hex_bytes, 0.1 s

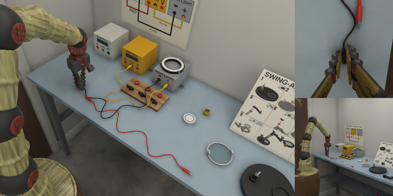R -255 823 812, -6 100 4, -62 -1 -79, 10. Base. Camera 843, 7 74 67, 100 -9 0

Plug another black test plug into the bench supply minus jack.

7F87FF7DB800800800FFD800800800
